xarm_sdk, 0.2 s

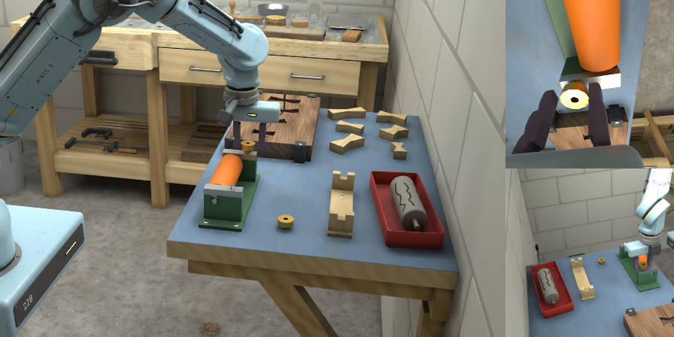R 497 290 92, 0 1 -100, -100 -5 0, 38. Camera 683 -867 571, -12 90 -42, 99 15 3
arm.set_servo_cartesian([497.1, 290.0, 91.5, 179.9, 0.4, -87.3])
arm.set_gripper_position(449)

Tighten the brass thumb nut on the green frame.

arm.set_servo_cartesian([498.8, 282.8, 91.4, 179.8, 0.4, -61.7])
